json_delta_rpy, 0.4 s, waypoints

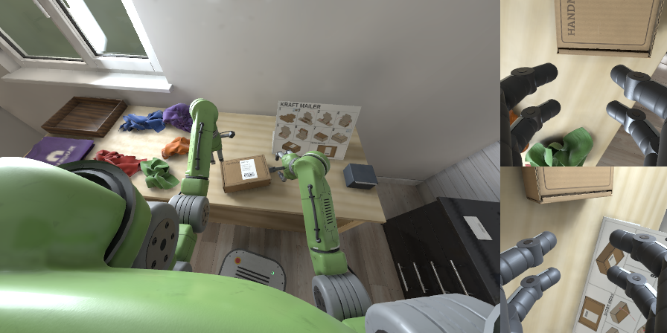R 508 4 1020, 50 28 -82, 71 40 58, 44, tips 19 -30 147, 18 30 147, -18 30 147, -18 -30 146. L 483 297 1011, 8 3 -100, -88 -47 -8, 44, tips 19 30 147, 18 -30 147, -18 -29 147, -18 30 147. Base. Head 17 57. Camera 99 22 1614, 51 16 -84, 30 -95 0

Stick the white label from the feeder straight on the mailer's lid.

{"right": {"position": {"x": -0.3, "y": 0.3, "z": -0.3}, "rotation": {"roll": 0.0, "pitch": -0.1, "yaw": 0.0}, "thumb": {"thumb_x": 0.0, "thumb_y": 0.7, "thumb_z": 0.0}, "index": {"index_x": 0.0, "index_y": -0.6, "index_z": -0.1}, "middle": {"middle_x": 0.0, "middle_y": 0.1, "middle_z": -0.1}, "ring": {"ring_x": 0.0, "ring_y": 0.6, "ring_z": -0.1}}, "left": {"position": {"x": -3.9, "y": 41.4, "z": 14.3}, "rotation": {"roll": 0.9, "pitch": -1.1, "yaw": 0.0}, "thumb": {"thumb_x": 0.0, "thumb_y": -0.6, "thumb_z": 0.0}, "index": {"index_x": 0.0, "index_y": 0.4, "index_z": -0.1}, "middle": {"middle_x": 0.0, "middle_y": -0.1, "middle_z": -0.1}, "ring": {"ring_x": 0.0, "ring_y": -0.6, "ring_z": -0.1}}, "base": {"forward": 0.0, "left": -0.1, "turn_left": 0.0}}
